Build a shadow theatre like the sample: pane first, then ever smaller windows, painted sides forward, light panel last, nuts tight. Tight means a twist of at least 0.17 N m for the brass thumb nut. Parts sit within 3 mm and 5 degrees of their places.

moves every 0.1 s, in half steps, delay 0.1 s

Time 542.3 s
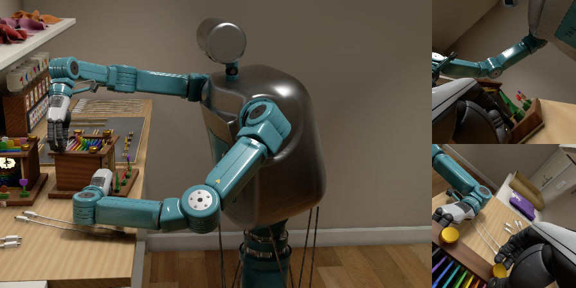C516 R393613637500600501465501406018t515531624i524564625m506565625e423581725 L426645630500564577500577436000t521456581i517450625m506456575e492632572

R502500499500602500500
R501500497500606500500t502514495i499493498m500492497e517450480
R501500497500612500500t503511497i499494499m500493498
R501500497498614501500t503509497i499495498m500495498
R499500498500614500500t502508498i499496499m500496499
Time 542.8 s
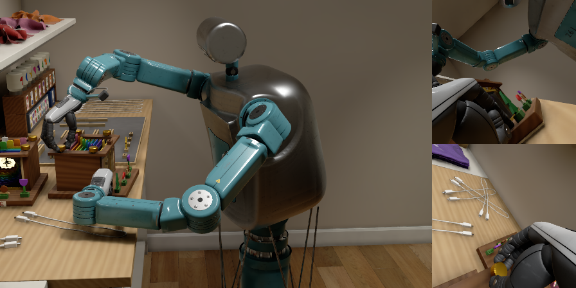C516 R393613636500600500402500479017t515532624i524563625m506564625e427570717 L426645630500564577500577436000t521456581i517450625m506456575e492632572

R499498498500614500500t501504499i499498499m500498499
R501498497500614500500t500501500i500501500m500501500 Li500499500
R502500499500556500500t499500500i500501500m500501500
R503500501500466500500t500499500i500502500m500502500
R499500503500406500500t500498500i500502500m500501500
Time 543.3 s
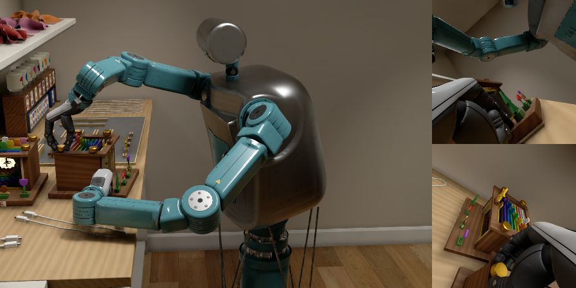C516 R393613636500600500401500514021t514530624i524565625m506567625e432570702 L426645630500564577500577436000t521456581i517449625m506456575e492632572

R499502503500388500500t500498500i500502500m500502500 Li500500499
R500502500502386499500m500501500
R500502500501386497500 Li500499500
R498500501499388498500t500498500e478536558
R498500501497392499500t501498500i500501500
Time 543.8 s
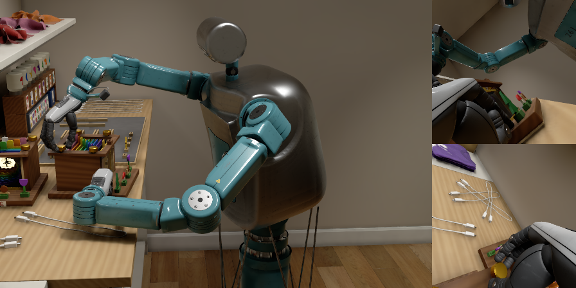C516 R393613636500600501430501429024t514528624i524567625m506568625e424577724 L426645630500564577500577436000t521456581i517450625m506456575e492632572

R497500499499396498500t501503500i500496500m500495500
R496502497499398498500t501507499i499498500m500497499
R497502499497422499500t500503500i500498500m500498500
R500502500498496501500t500503499i500499499m500499499e499496503
R499500498501566502500t500510497i499496499m500495499 Li499499499
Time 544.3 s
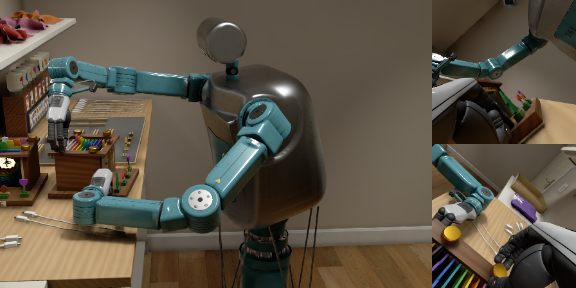C516 R393613636500600500486500401020t515529624i524564625m506565625e422583723 L426645630500564577500577436000t521456581i517449625m506456575e492632572

R500500500501598502500t501517495i499493498m500492497
R502500499500604500500t502517495i499493498
R502500499499608498500t503515495i499493498m500492497
R501500497500612500500t503513496e524456445
R501498497500614500500t502512497m500493498
